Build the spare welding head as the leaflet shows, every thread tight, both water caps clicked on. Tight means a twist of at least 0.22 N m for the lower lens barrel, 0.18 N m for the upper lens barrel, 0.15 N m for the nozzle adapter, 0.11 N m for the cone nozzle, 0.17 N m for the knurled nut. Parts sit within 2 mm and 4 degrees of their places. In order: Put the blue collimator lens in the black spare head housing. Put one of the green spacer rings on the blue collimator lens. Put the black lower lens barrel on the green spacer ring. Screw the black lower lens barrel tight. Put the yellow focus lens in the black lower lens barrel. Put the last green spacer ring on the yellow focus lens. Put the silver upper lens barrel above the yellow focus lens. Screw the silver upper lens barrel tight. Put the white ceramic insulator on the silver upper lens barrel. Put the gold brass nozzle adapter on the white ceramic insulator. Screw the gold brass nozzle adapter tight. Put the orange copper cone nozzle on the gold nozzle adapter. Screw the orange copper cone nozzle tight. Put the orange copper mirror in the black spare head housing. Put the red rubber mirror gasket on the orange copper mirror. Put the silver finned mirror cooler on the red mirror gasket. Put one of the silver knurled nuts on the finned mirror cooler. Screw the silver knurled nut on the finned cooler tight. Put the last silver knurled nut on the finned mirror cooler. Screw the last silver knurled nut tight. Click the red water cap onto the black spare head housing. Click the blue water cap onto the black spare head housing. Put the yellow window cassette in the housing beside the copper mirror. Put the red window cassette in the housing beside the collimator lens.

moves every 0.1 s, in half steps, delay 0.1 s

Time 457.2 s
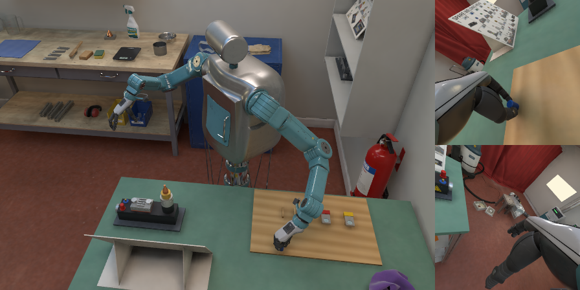C540 R374769613500600500415500447096t515488623i521606624m504606625e423753685 L553817463500600499588500547006t515469624i515439626m507457574e597756539

L497476500t504468485i506532483
L490448500i506531484m500500497
L464434500t504468485m500500497
L433434501t504469486i506531484m500500497
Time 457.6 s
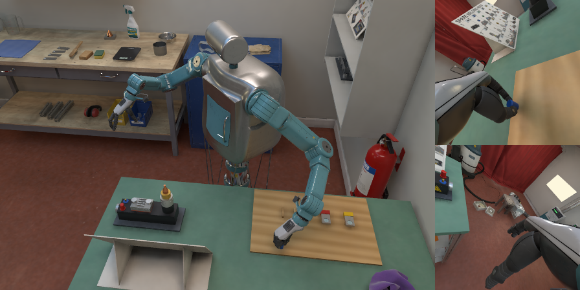C540 R374769613500600500415500447096t515488623i521606624m504606625e423753685 L553811463500600499588500547003t515467623i516441625m507457571e598755539

L410448501m500500497
L398466501
L392478502502500501500m500500497
L391486504
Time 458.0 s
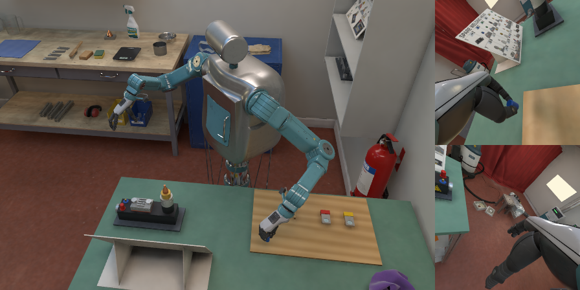C540 R374769613500600500415500447096t515488623i521606624m504606625e422753685 L535801464501600499588500547003t515467624i516441625m507456568e597754532

L391488504
L390488501m500500497
L390488501
L391490504
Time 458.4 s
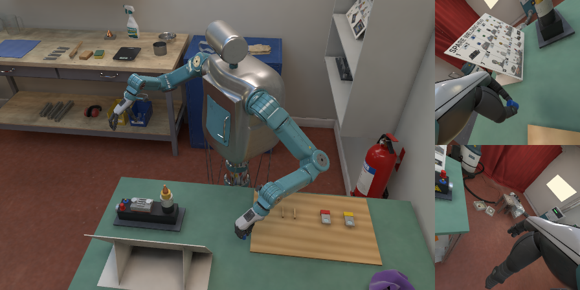C540 R374769613500600500415500447096t515488623i521606624m504606625e422753685 L512798464500600500588500547003t515467624i516441625m507456565e588757520

L391490504m500499499
L392490502e418520452
L392490502e409522460
L391488504
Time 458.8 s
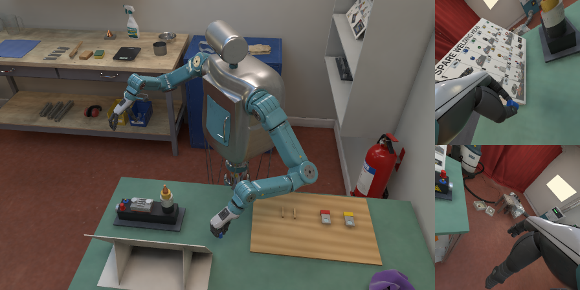C540 R374769613500600500415500447096t515488623i521606624m504606625e422753685 L489796465501600500588499547004t515467624i516441625m507456563e573760508

L390488508
L391488514
L391488519
L395486525
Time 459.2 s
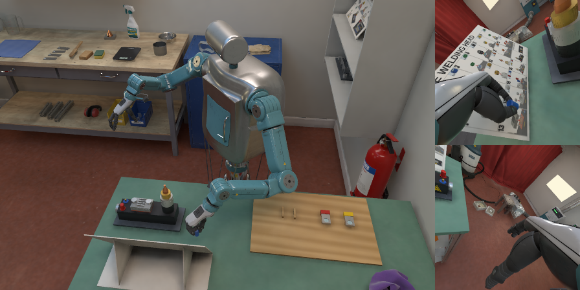C540 R374769613500600500415500447096t515488623i521606624m504606625e422753685 L465793467501600500588499547004t515467624i516441625m507455563e552764502

L396486533
L398486540
L402486545
L405486550
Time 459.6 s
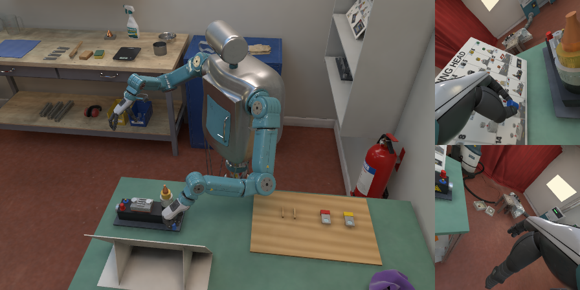C540 R374769613500600500415500447096t515488623i521606624m504606625e422753685 L443791473500600500588500547004t515467624i516441625m507455563e531765502

L407486557
L411484562
L416484566
L419484571
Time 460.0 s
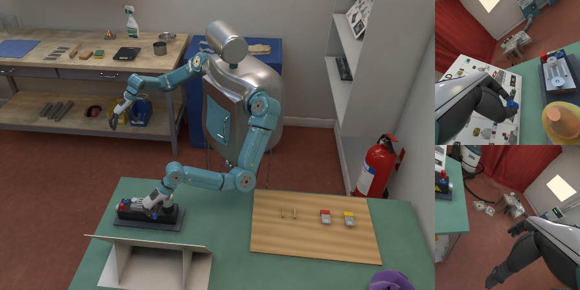C540 R374769613500600500415500447096t515488623i521606624m504606625e422753685 L423788485500600500588500547004t515467624i516441625m507455563e512763507

L419484574e430476532
L421486575e435462518
L421490575e435458518
L422498574e435462535
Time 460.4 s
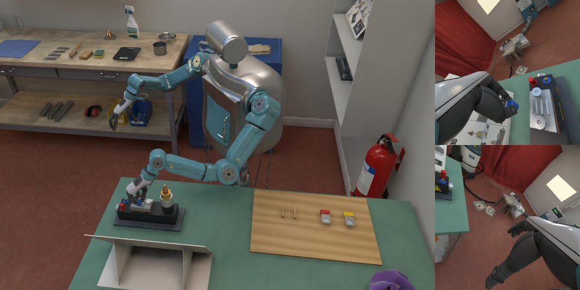C540 R374769613500600500415500447096t515488623i521606624m504606625e423753685 L406784501500600500588500547004t515467624i516441625m507455563e497757514

L425516571
L434532565e448472551
L457544542e467480530
L478544518e486494515
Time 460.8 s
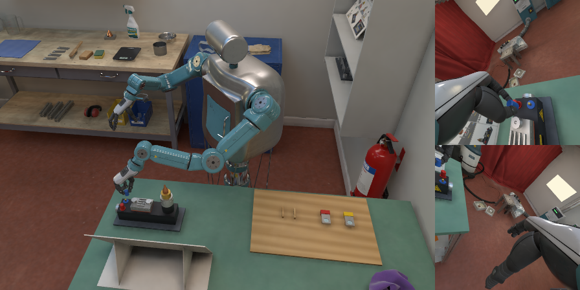C540 R374769613500600500415500447096t515488623i521606624m504606625e423753685 L390787516501600500588499547004t515467624i516441625m507455563e483750523

L495530504e498502506
hold
hold
hold
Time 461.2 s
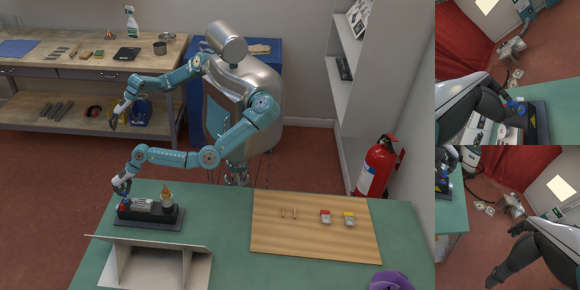C540 R374769613500600500415500447096t515488623i521606624m504606625e423753685 L387793518500600500588500547004t515467624i516441625m507455563e482749525

hold
hold
hold
L498512499e501498496
L498524496t505469485e501496493
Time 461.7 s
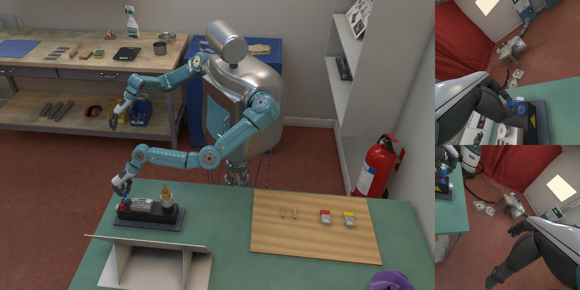C540 R374769613500600500415500447096t515488623i521606624m504606625e423753685 L387793518500600500588500547004t515467624i516441625m507455563e482749525

L499522494e501498496
L500514497
L500512500
L500512500
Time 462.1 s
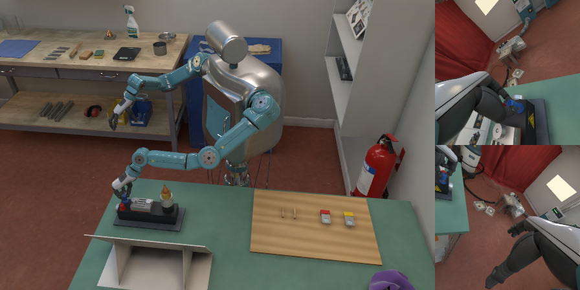C540 R374769613500600500415500447096t515488623i521606624m504606625e422753685 L387798518500600500588500547004t516466623i516441625m507455563e482748524

L500508500
hold
L500500500499500502500
hold
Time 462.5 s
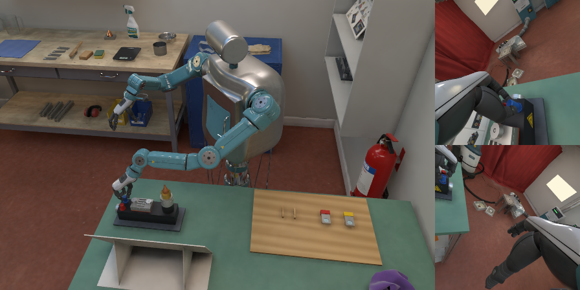C540 R374769613500600500415500447096t515488623i521606624m504606625e423753685 L387799518500600500588500547004t516466623i516441625m507455563e482749525

hold
L500506500
L500512500
L500516500
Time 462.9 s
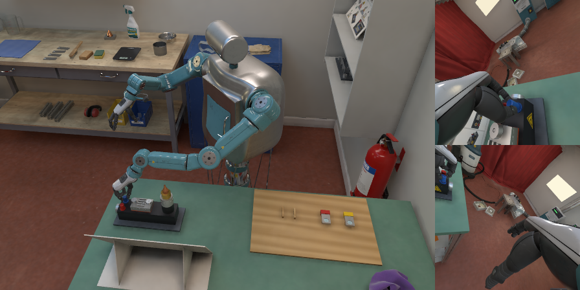C540 R374769613500600500415500447096t515488623i521606624m504606625e423753685 L387800518499600499588501547004t516466623i516441625m507455563e482749525

L500516500e498496499
Le497496498
hold
hold
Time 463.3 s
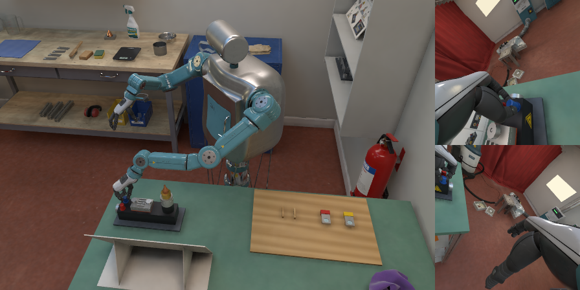C540 R375769613500600500415500447096t515488623i521606624m504606625e423753685 L387801518499600499588501547004t516467623i516441625m507455563e482749525

L501506498
L501502498
hold
hold
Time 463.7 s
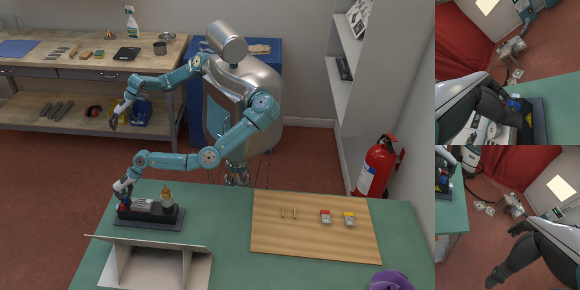C540 R374769613500600500415500447096t515488623i521606624m504606625e423753685 L387801518499600499588501547004t516467623i516441625m507455563e482749524

L498500499501502498500t503476491i504524490
L498500499501506498500t501491498i501508498
Lt500501500i499500500
L500500500i499499500
Lt499501499i499498499
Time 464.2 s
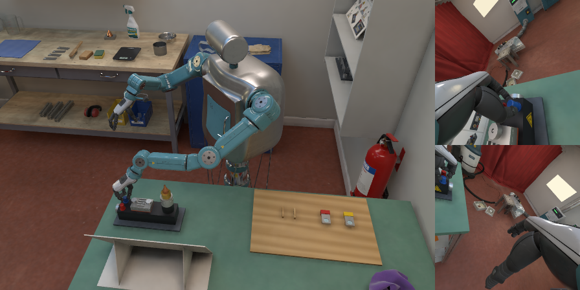C540 R374769613500600500415500447096t515488623i521606624m504606625e423753685 L387800518500600500589500545006t516469624i516440625m507455563e482748524

Lt500501499i500498499
L500498500
L502476497t500507500i500492500m500501503
L508452493t499512501i499487501m500503504
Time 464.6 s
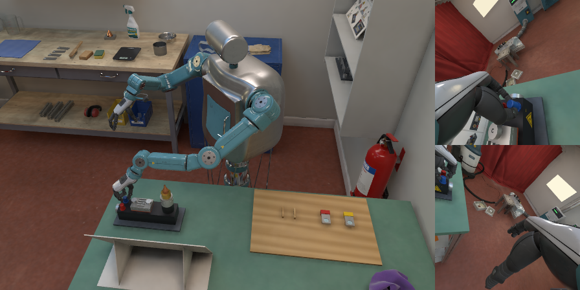C540 R374769613500600500415500447096t515488623i521606624m504606625e423753685 L387800518500600500589500545009t516470623i516438625m507455563e482748524

L527438475497504500500t499514501i499485501m500501507
L550434455496506499500m499500506
L568440442496508499500i500494500m499499506
L573450442497508498500m499499504
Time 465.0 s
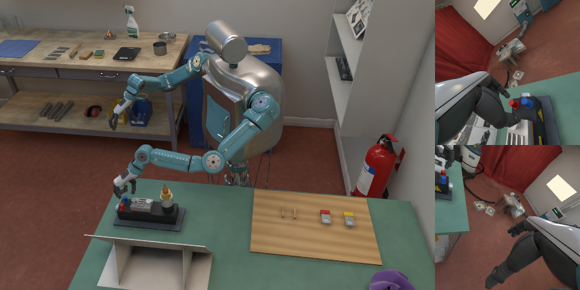C540 R374769613500600500415500447096t515488623i521606624m504606625e423753685 L392788513499600498590501543028t515483624i515423626m507457569e487749516

L549470462m500500503
L518488486498502499500
hold
L500500500
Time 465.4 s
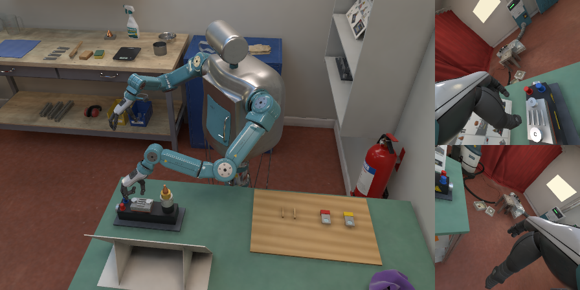C540 R374769613500600500415500447096t515488623i521606624m504606625e423753685 L403781504500600496592502539032t515485624i515421625m506457574e496750507

hold
Le498506506
Le494518521
Le493526532
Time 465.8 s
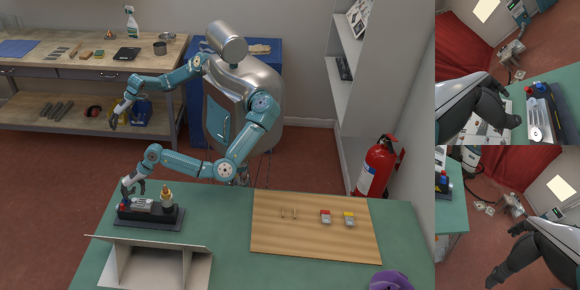C540 R374769613500600500415500447096t515488623i521606624m504606625e423753685 L403781504500600496592502539032t515485624i515421625m506457574e496750507

Le492526537
Le494518528
hold
hold
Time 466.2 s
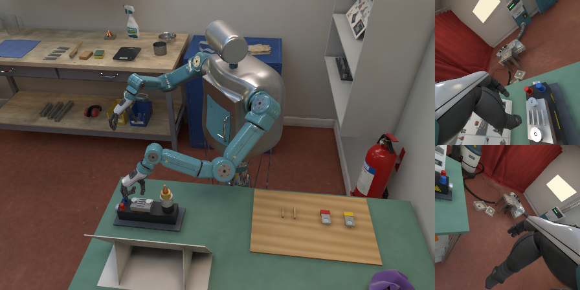C540 R374769613500600500415500447096t515488623i521606624m504606625e423753685 L403781505500600496592502539032t515485624i515421625m506457574e494755513

hold
L504472498498502499500e500484480
L514444495498504499500e503474467
L541432486496508499500e520480458
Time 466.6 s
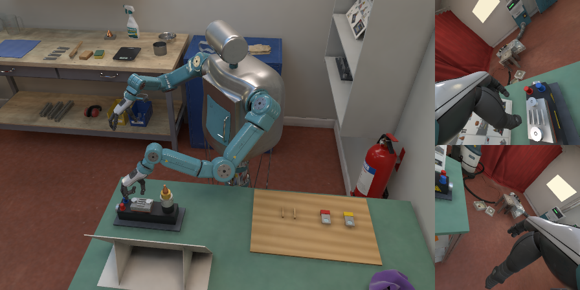C540 R374769613500600500415500447096t515488623i521606624m504606625e423753685 L403779504500600495592502539032t515485624i515421625m506457574e494754512

L568436477494510498500
L592456470494510498500
L601480467497508498500
L605500465497506498500
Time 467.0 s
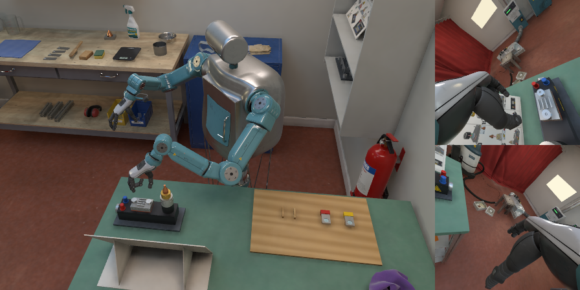C540 R374769613500600500415500447096t515488623i521606624m504606625e423753685 L416766500500600491594503533032t515485624i515421625m506457574e502752503

L608512465497506498500
L608518465497506498500
L607520464497506498500
L607522464497506498500
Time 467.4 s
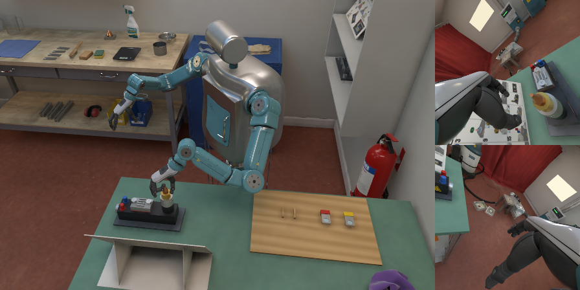C540 R374769613500600500415500447096t515488623i521606624m504606625e423753685 L438768493500599488596503528032t515485624i515421625m506457574e524756495

L607522464497506498500e623494492
L607520464497506498500e624488500
L605520465497506498500e628474505
L606520468497506498500e630462512
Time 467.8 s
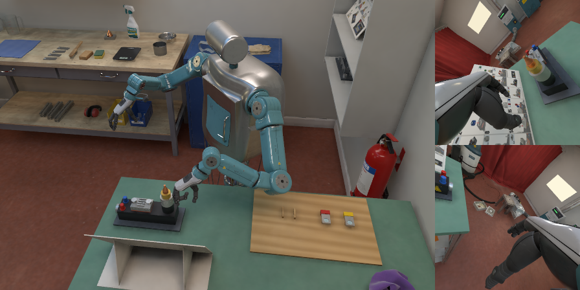C540 R374769613500600500415500447096t515488623i521606624m504606625e423753685 L461772485500599486597503524032t515485624i515421625m506457574e550755493

L608518472496506499500e624462526
L608520478496506499500e613478547
L609520481497506498500e598496566
L611520485497506498500
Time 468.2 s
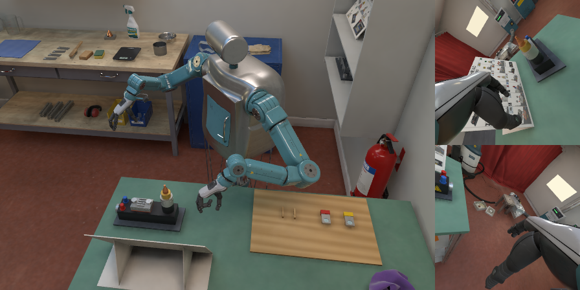C540 R374769613500600500415500447096t515488623i521606624m504606625e422753685 L484776479499598483598504519032t515485624i515421625m506457574e576748499

L611520490497506498500
L615522496495506496500
L616522501495506496500
L612520509497506498500
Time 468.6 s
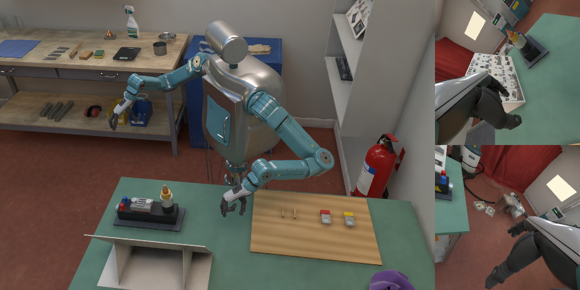C540 R374769613500600500415500447096t515488623i521606624m504606625e422753685 L507780476499598480599504514032t515485624i515421625m506457574e593750518

L611520513497506498500
L612520519497504498500e523504607
L611518523497504498500e502522608
L610518528497506498500e488528600
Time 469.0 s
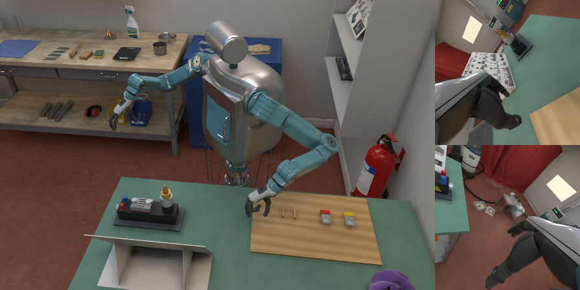C540 R374769613500600500415500447096t515488623i521606624m504606625e422753685 L531783479499597476600504509032t515485624i515421625m506457574e603749541

L608518531497506498500e486520590
L608518531497506498500e484514576
L608518531500506497500e483510561
L608520531500506497500e492498549
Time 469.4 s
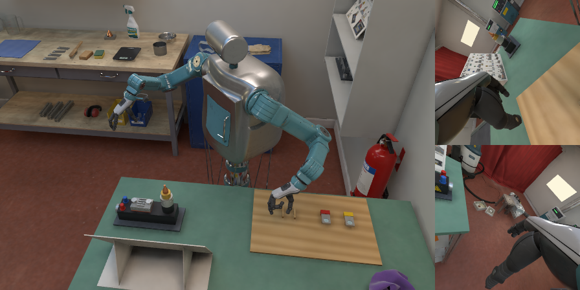C540 R374769613500600500415500447096t515488623i521606624m504606625e423753685 L554786484498596473600503504032t515485624i515421625m506457574e600754561

L608520531498506499500
L608518531498506499500
L608516531497506498500e498494522
L608516531497506498500e494504511
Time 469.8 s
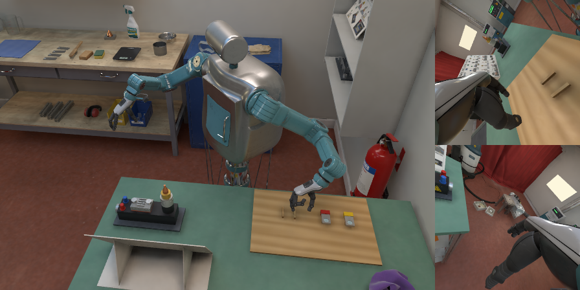C540 R374769613500600500415500447096t515488623i521606624m504606625e423753685 L577790491497596471600502500032t515485624i515421625m506457574e600751570

L606518529497506498500e503494502
L606518529497506498500e512482497
L608518528497506498500
L608516528497506498500
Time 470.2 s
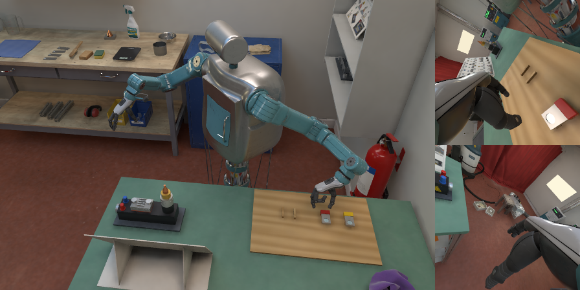C540 R374769613500600500415500447096t515488623i521606624m504606625e423753685 L600793497497595468600502495032t515485624i515421625m506457574e600750572

L606518529498506499500
L605526528498506499500
L597534525497506498500
L571538520498506496500
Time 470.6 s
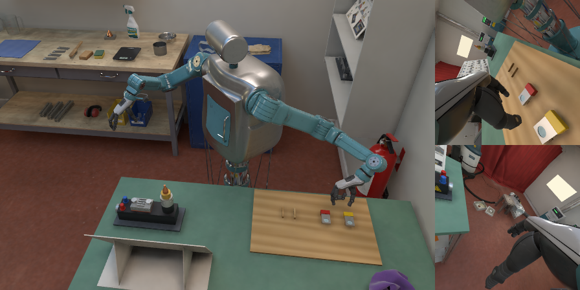C540 R374769613500600500415500447096t515488623i521606624m504606625e423753685 L623797503495594466599502490032t515485624i515421625m506457574e605744565

L541540512498506496500
L516528505
L504510501
hold
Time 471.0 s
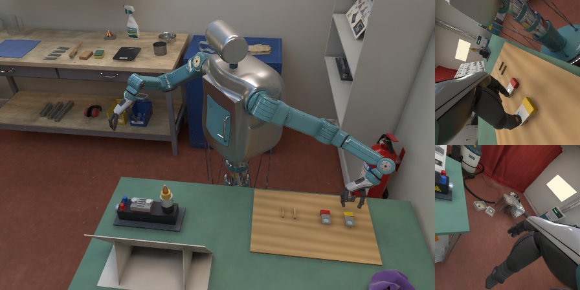C540 R374769613500600500415500447096t515488623i521606624m504606625e423753685 L634804506494593464599501486032t515485624i515421625m506457574e607743557

hold
hold
hold
hold
L499522502
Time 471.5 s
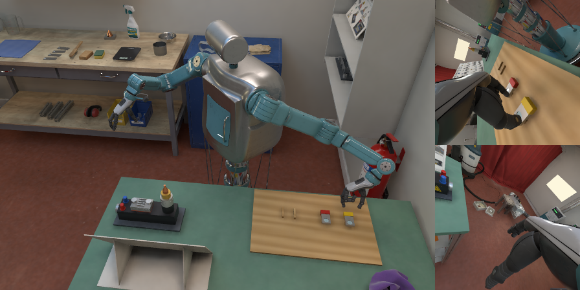C540 R374769613500600500415500447096t515488623i521606624m504606625e423753685 L634804506495593464599500486032t515485624i515421625m506457574e607743557

L499542502
L498552499
L498550499
L499540502
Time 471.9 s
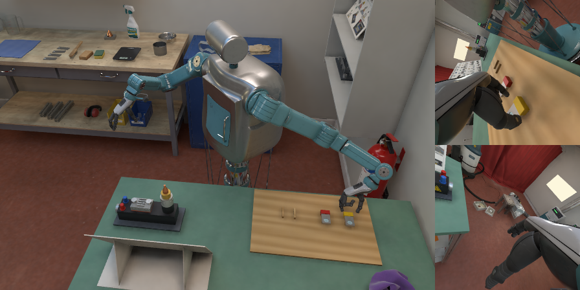C540 R374769613500600500415500447096t515488623i521606624m504606625e423753685 L634813506495593464599500486032t515485624i515421625m506457574e606745554

L499526502
L500512500
hold
hold
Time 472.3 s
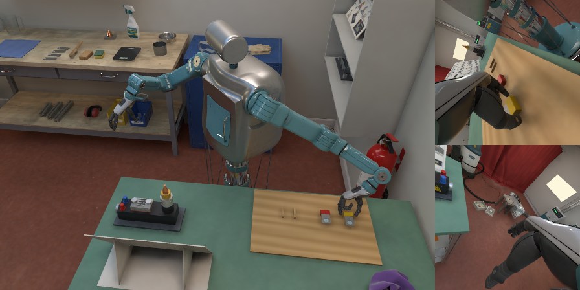C540 R374769613500600500415500447096t515488623i521606624m504606625e423753685 L633817506495593464599500486032t515485624i515421625m506457574e605747551

hold
L500502500t500495500i500505500
hold
L501502498t500495500i500505500
L501502498t500496500i500506500
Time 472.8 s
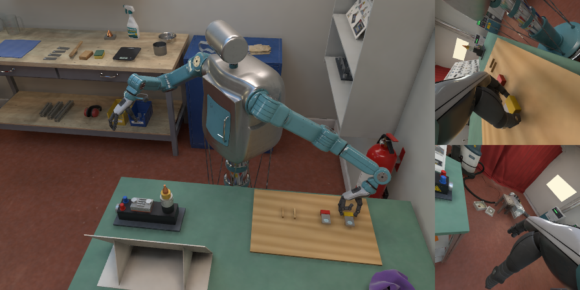C540 R374769613500600500415500447096t515488623i521606624m504606625e423753685 L633818506495593464599500486026t515482624i515424625m506457574e605747550

L498504499t500497500
Lt500497500i500506500
L500504500t501496499i501505499
L500500497t501486497i502514496m500500498
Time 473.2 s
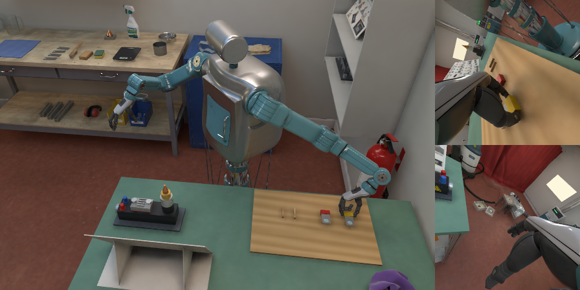C540 R374769613500600500415500447096t515488623i521606624m504606625e423753685 L633818506495593464599500486023t515480624i515428626m506457574e605747550

L487486490t502477494i503523493m500500497
L469470481t502474493i503525492m500500497
L442462467t502474493m500500497
L418462456m500500497
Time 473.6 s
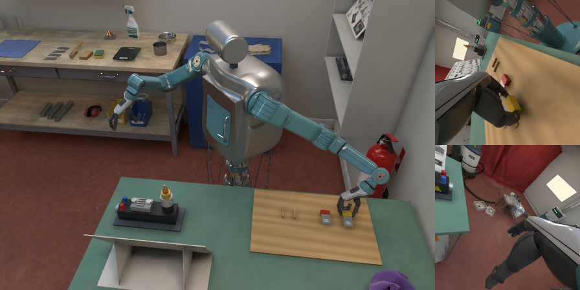C540 R374769613500600500415500447096t515488623i521606624m504606625e423753685 L629814503496593464599499486020t515479624i515430625m506457571e605748554

L404466451m500500497
L401470451m500500497
L399474454
L395474459m500500497
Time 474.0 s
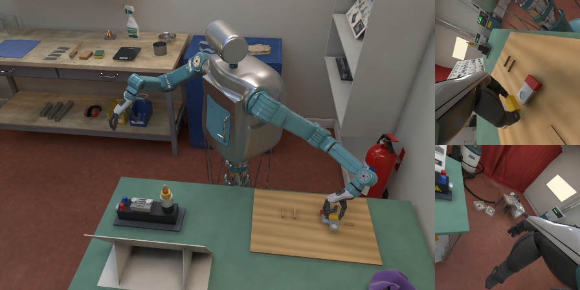C540 R374769613500600500415500447096t515488623i521606624m504606625e423753685 L609807492496593464599499487020t515478624i515430625m506457567e601752562

L393478465
L392480469
L390484478498500503500m500499498
L389488482
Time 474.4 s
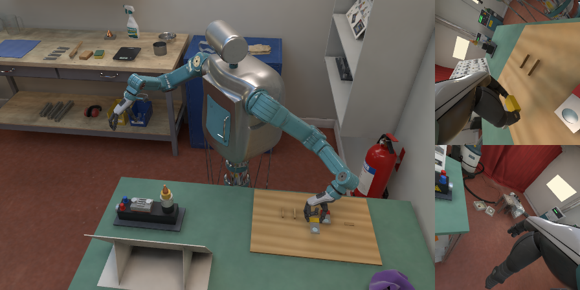C540 R374769613500600500415500447096t515488623i521606624m504606625e423753685 L586803485496593464599499487020t515478624i514430625m506457565e597757564

L387494486
L388498491
L387500496499502502500
L387502496
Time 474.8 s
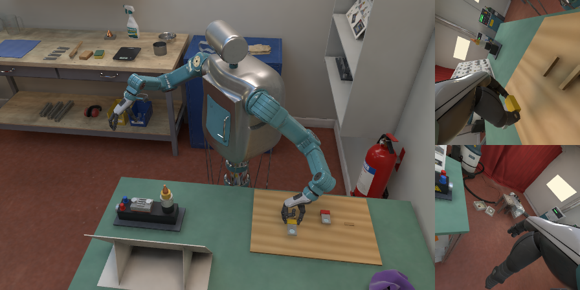C540 R374769613500600500415500447096t515488623i521606624m504606625e423753685 L562802483496593463599500487021t515478624i514430625m506456563e591763564

L387506498e461536488
L388510501499500502500e471528485
L388512501e496508476
L388514504e513492464
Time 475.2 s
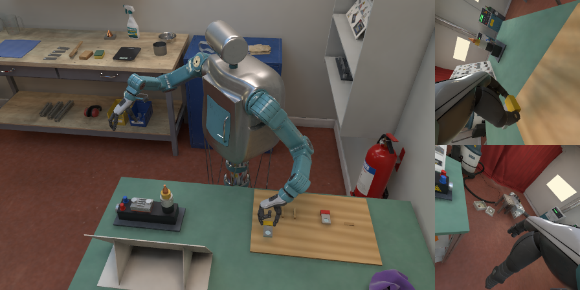C540 R374769613500600500415500447096t515488623i521606624m504606625e422753685 L538803483495593463599500487021t515478624i514430625m506456563e585769561

L390518508e501502460
L390520511
L389518512499500502500
L390514518
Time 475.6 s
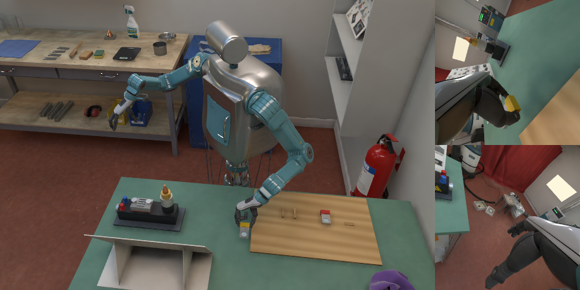C540 R374769613500600500415500447096t515488623i521606624m504606625e422753685 L514807484495593463599500487021t515478624i514430625m506456563e583771553

L391510526e441530482
L400506531e452522480
L438502521e473512486
L478500508
